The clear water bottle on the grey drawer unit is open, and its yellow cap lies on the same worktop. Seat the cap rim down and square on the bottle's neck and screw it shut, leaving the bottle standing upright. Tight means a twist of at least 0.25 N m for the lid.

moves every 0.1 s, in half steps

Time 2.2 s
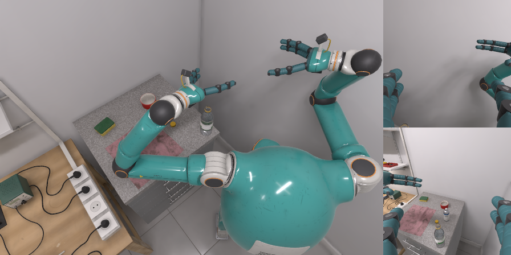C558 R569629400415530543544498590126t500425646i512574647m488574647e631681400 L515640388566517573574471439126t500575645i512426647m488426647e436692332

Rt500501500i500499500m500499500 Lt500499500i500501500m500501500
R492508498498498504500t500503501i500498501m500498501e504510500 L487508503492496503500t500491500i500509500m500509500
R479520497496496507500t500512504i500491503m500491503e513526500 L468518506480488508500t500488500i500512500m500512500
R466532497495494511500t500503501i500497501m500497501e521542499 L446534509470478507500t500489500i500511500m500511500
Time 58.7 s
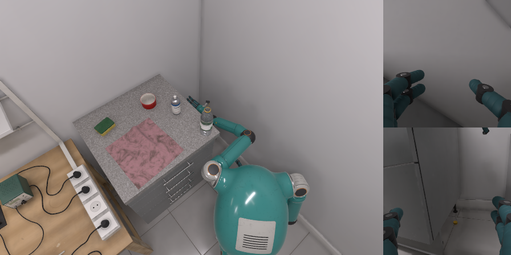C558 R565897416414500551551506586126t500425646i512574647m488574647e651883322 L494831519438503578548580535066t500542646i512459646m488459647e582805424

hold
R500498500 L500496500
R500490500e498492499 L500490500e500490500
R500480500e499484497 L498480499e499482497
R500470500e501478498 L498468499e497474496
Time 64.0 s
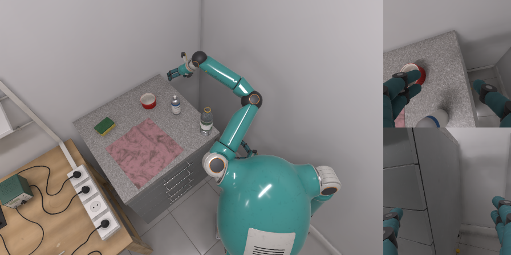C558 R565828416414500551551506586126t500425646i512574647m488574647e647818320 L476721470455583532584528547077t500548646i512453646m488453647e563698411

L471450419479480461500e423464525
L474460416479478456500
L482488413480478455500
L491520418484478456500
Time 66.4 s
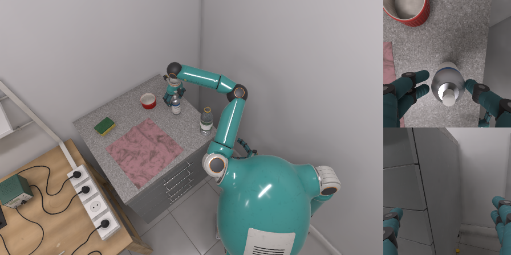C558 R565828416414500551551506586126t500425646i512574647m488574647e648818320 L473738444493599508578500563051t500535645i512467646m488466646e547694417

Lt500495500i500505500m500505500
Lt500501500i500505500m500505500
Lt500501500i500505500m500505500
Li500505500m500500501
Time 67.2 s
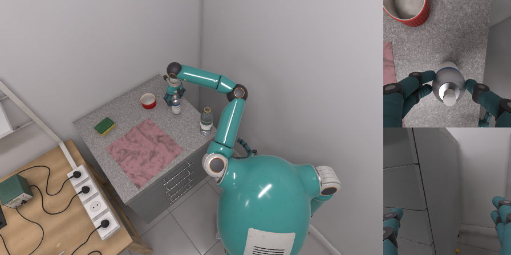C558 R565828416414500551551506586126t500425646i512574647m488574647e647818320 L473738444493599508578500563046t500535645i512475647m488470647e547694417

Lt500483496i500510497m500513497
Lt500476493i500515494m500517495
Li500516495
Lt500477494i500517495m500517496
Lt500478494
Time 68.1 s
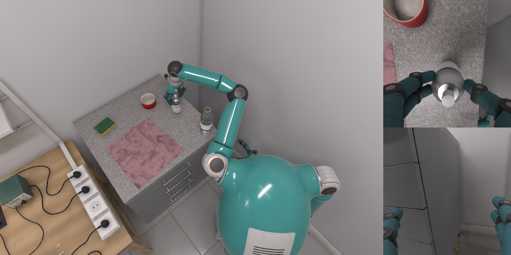C558 R566830416414500551551506586126t500425646i512574647m488574647e647818319 L474736445493599508579501561041t500532645i512476647m488473647e548694417

R513540491 L547450518499512506500
R516548490 L565452530497520510500
R516552490 L577460538494524513500e552504476
R517552488 L583472541491528513500e551510478
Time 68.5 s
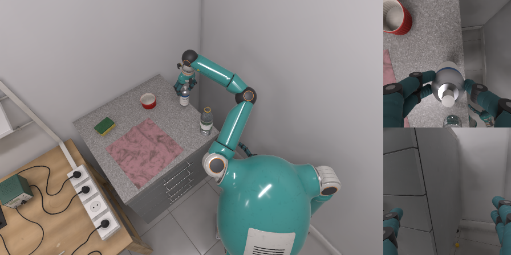C558 R569840414414499551551506586126t500425646i512574647m488574647e645818317 L488726452486599506587509549041t500532645i512476647m488473647e556694413

R517552488 L584486541491530513500e547516481
R517552488 L582496542491532513500e544520484
R513542491 L575506542489532513500e537524487
R510532494 L569518541489532513500e531524491
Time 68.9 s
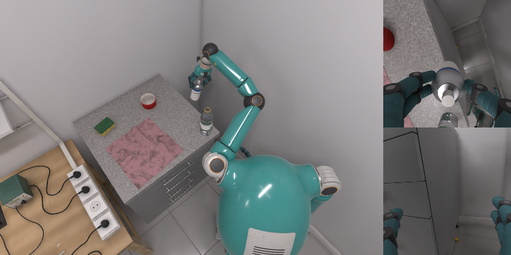C558 R572850411414499551551506586126t500425646i512574647m488574647e642818317 L505726461477597503594522525041t500532645i512476647m488473647e566698409

R504518497 L561530539488534512500
R503506499 L554538535488534512500
L544550533486532511500
R500500500 L538562532486532511500
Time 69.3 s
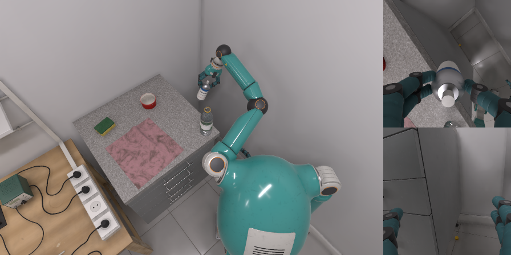C558 R573852411414499551551506586126t500425646i512574647m488574647e642818317 L516736469469595500595531498041t500532645i512476647m488473647e571705409

L529576528486532511500
L520584523486530511500e516544503
L513588520485526508500e513542500
L508590515486524506500
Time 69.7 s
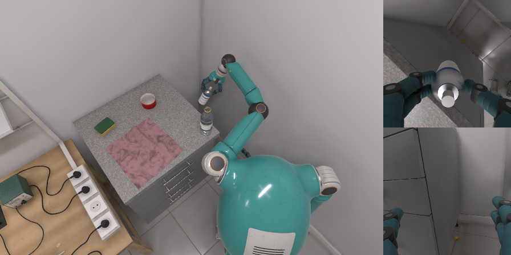C558 R573852411414500551551506586126t500425646i512574647m488574647e642818317 L520755473462592497590536474041t500532645i512476647m488473647e575716409

L501592512488522507500
L500594509488520505500
L499594506488518505500e507550499
L500594504491516505500e504544502
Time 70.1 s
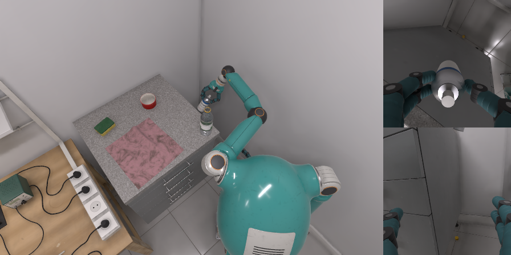C558 R573852411414500551551506586126t500425646i512574647m488574647e642818317 L520776475457590495583537458041t500532645i512476647m488473647e576727410

L500592504491514505500e503546499
L501590503491514505500e500546500
L504596502491514505500e498552499
L507592504494512504500e496550498
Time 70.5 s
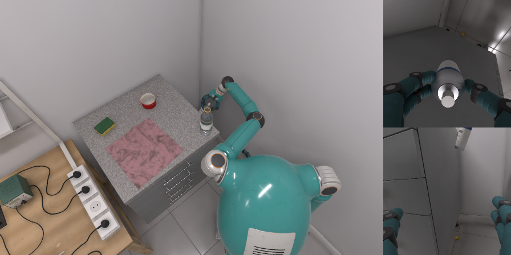C558 R573852411414500551551506586126t500425646i512574647m488574647e642818318 L520796476454589494577536448041t500532645i512476647m488473647e576738410

L510594503495512502500e496548498
L510590503496512503500e496544498
L511574501496510503500i500517494m500518494
L511554501496506503500
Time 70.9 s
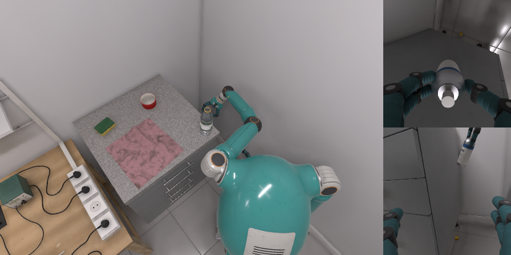C558 R573852411414500551551506586126t500425646i512574647m488574647e642818317 L522814476452588494572536441041t500532645i512476646m488473647e575748410

L506528501499504502500
hold
L500498500
hold
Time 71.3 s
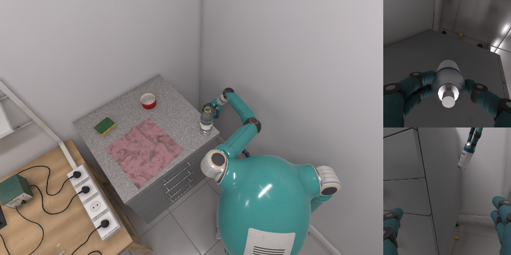C558 R573852411414500551551506586126t500425646i512574647m488574647e642818317 L522816476451587495571536440041t500533645i512476646m488473646e575750409

L500500500
R500506500 L500504500e499510502
R501514498e492512498 L500512500e498534499
R501522498e488520497 L501524498497500501500e497552496
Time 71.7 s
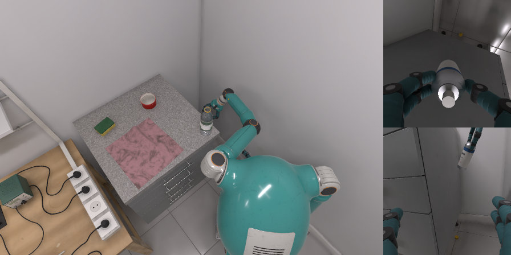C558 R573853411414500551551506586126t500425646i512574647m488574647e641819317 L522818476451587495571536440041t500532645i512476646m488473646e575753409

R498530499e488526497 L501530498e499558497
R498538499e489534499 L503538499e502564496
R500544500e490538502 L500546500e502568496
R500552500e489540504 L500552500e499572497
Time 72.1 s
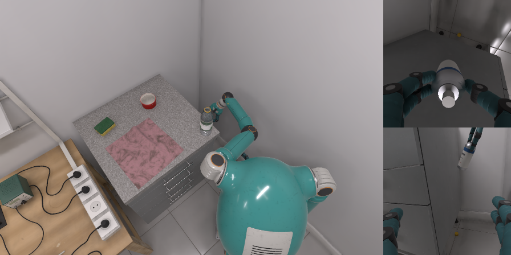C558 R573863411414499551551506586126t500425646i512574647m488574647e639826317 L522828476451587494571536439041t500533645i512476646m488473646e575767409

R500550500e491540505 L500548500e498568499
R500546500498500499500e493538501 L502546501e500562500
R500538500e496538500 L500538500e502554501
R500538500e497538501 L500538500e504554502
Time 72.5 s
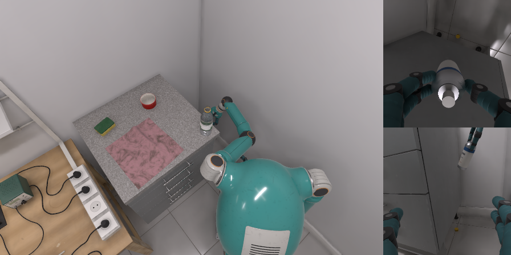C558 R573873411414500551551507586126t500425646i512574647m488574647e637835318 L522838476451587494571536440041t500533645i512476646m488473646e575781408

R500538500e498540499 L500538500e504554502
R500542500e498540499 L500540500e504556502
R500540500e498540499 L500538500e504556502
R500540500e497540501 L500542500e504556502
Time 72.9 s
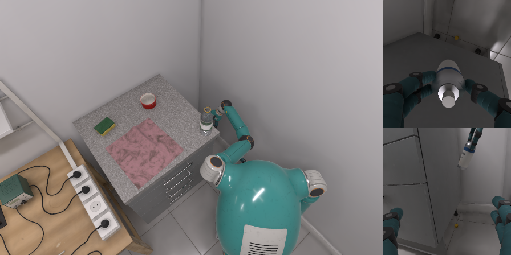C558 R573881411414500551551507586126t500425646i512574647m488574647e637843318 L522846476451587494571536440041t500533645i512476646m488473646e575793408

R500540500e497540501 L500540500e503556504
R500540500e497540501 L502538501e505554504
R500538500e498540499 L500536500e505554504
R500536500e498542499 L500536500e505554504
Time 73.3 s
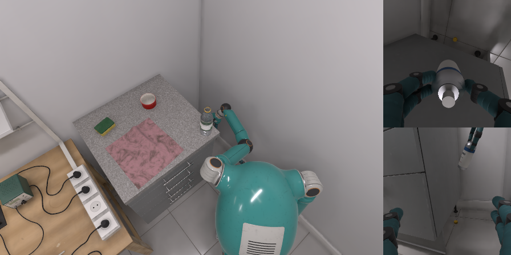C558 R573891411414500551551507586126t500425646i512574647m488574647e636852318 L522856476451587494571536440041t500533645i512476646m488473646e576806409

R500540500e498542499 L500540500e505556504
R500540500e500542500 L500538500e505556504
R499538502e499542502 L500538500e503556504
R500538500e500540500 L500536500e503554504
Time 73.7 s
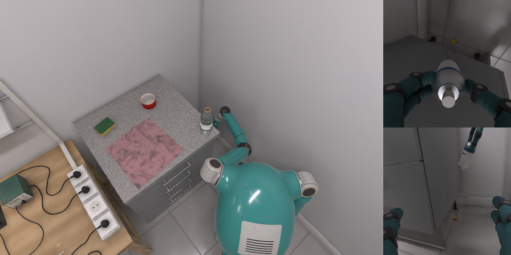C558 R572900411414500551551507586126t500425646i512574647m488574647e636861317 L522865476451587494571536440041t500533645i512476646m488473646e577818409

R500538500e500540500 L502536501e503554504
R500538500e500540500 L500536500e503554504
R499538502e497540501 L500538500e503554504
R502538501e496540503 L500536500e501554503
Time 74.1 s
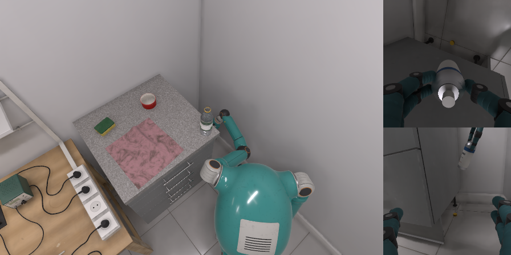C558 R572908411414500551551507586126t500425646i512574647m488574647e636870318 L522873476451587494571536439041t500533645i512476646m488473646e578830410

R502538501502500501500e499538502 L500536500e501554503
R500538500e498536504 L500536500e499554502
R499538502e497534505 L502536501500500500500e497552501
R499536502e496532505 L500534500e496548500
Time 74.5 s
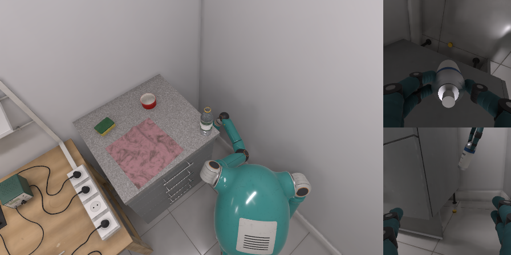C558 R573916411414499551551506586126t500425646i512574647m488574647e636878318 L522881476451587494571536440041t500533645i512476646m488473646e578842411

R500532500e497528501 L500528500e495544502
R501524498e497522501 L500522500e493538501
R500514500 L500514500e492526498
R500506500 L501506498e492514498
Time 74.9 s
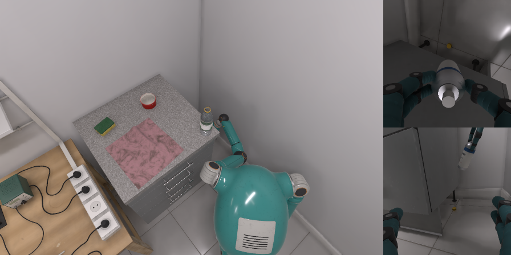C558 R573921411414499551551506586126t500425646i512574647m488574647e635882318 L522885476451587494571536440041t500533645i512476646m488473646e576850411

hold
R500502500 L500500500
hold
hold
L500494504497512492500
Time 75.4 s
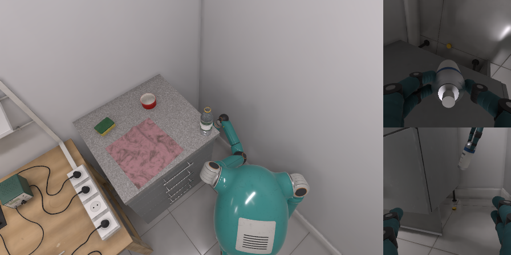C558 R573921411414499551551506586126t500425646i512574647m488574647e635882319 L522885476451587494571536440041t500533645i512476646m488473646e576850410

L502488510493524483500
L502482514487536476500
L504482520485546471500
L502484523487550467500
